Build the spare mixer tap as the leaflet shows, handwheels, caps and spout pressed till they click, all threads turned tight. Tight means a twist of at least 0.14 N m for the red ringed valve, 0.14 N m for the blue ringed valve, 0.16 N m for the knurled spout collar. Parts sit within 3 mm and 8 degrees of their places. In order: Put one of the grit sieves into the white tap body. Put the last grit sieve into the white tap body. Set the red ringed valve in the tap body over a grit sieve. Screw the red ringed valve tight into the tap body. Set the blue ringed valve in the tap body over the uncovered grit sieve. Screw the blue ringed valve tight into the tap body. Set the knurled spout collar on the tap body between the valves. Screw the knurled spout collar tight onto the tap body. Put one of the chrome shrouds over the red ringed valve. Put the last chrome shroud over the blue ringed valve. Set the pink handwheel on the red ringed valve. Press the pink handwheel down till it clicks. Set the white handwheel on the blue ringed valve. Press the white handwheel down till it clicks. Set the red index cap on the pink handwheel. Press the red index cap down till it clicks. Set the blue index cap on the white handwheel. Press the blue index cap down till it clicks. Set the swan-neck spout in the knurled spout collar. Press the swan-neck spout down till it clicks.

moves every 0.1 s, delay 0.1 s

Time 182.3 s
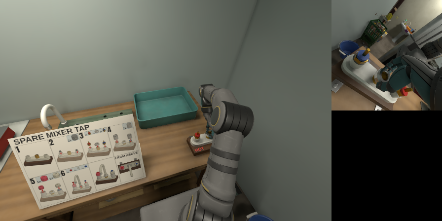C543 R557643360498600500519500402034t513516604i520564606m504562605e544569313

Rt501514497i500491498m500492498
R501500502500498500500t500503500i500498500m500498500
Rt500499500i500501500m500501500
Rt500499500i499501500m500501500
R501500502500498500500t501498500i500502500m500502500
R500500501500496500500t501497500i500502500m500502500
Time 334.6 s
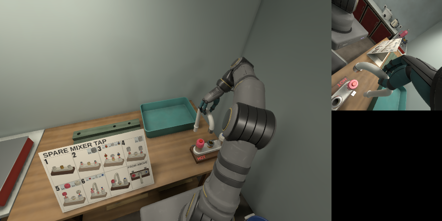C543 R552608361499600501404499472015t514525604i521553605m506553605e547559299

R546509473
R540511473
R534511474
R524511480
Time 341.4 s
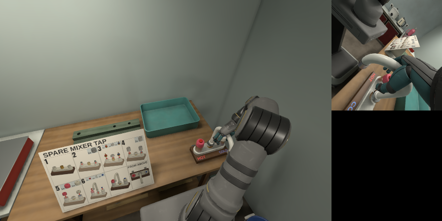C543 R569641347500600500404500471041t513513604i520566605m506566605e554562299

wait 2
R500501501
R499503502
R499505503
R499506504
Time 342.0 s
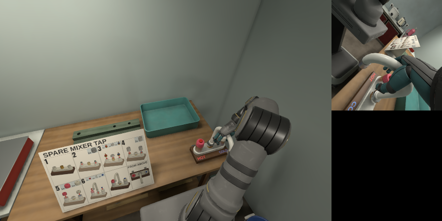C543 R569642347500600500404500471041t513513604i520566605m506566605e554562299

R499506504
R499506504
R498507503
R498508504
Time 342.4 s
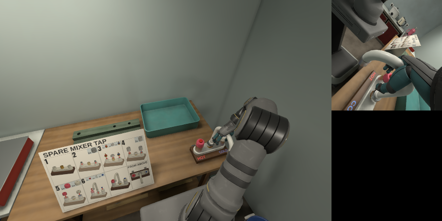C543 R569643348500600501404500471041t513513604i520566605m506566605e555563300

R498510504t499499500
R499511505
R499513506
R499515506
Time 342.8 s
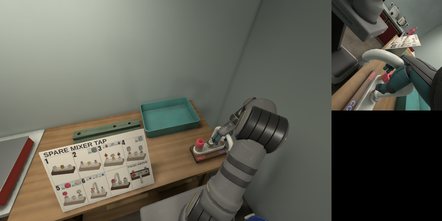C543 R569644349500600502404500471042t512512604i520566605m506566605e555563301

R499517506
R501501502500500500500
hold
R501501502499500500500
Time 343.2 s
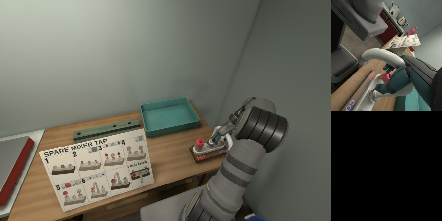C543 R569644350500600502404501471042t512512604i520566605m506566605e554563301

hold
hold
hold
R500496501t501497500i500504500m500504500
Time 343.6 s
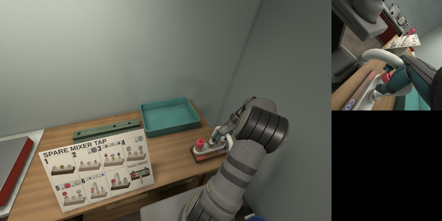C543 R569643349500600502404501471042t512512604i520566605m506566605e554563300

R500488501t501493500i500507500m500507500
R500472501t501492500
R500457500t500495500
R500448499t500499500
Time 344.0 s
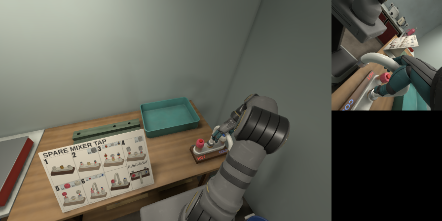C543 R569636349500600502404501471055t513505604i520573605m506573605e553561298

R499445497
R495451488
R491459478
R488470469
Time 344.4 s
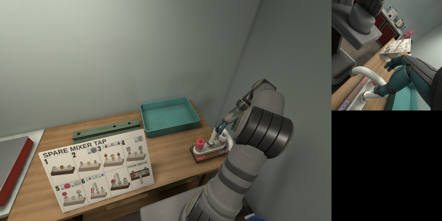C543 R567619346500600502404501471055t513505604i520573605m506573605e549556292

R488478467
R490487473
R493492481
R496497490
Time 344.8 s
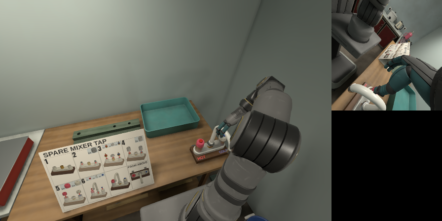C543 R564613336500600502404501471055t513505604i520573605m506573605e543552285

hold
hold
hold
hold
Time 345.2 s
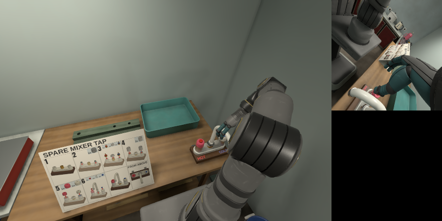C543 R563613335500600502404500471055t513505604i520573605m506573605e542552284

hold
hold
hold
hold
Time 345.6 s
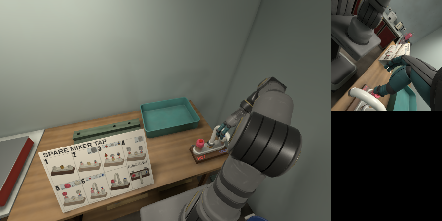C543 R564613335500600501404500471055t513505604i520573605m506573605e542552284

hold
hold
hold
hold
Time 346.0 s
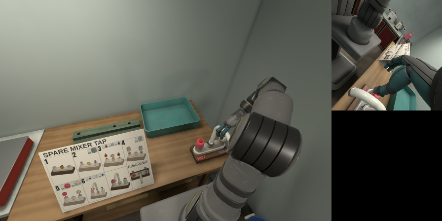C543 R564613335500600501404500471055t513505604i520573605m506573605e542552284

done
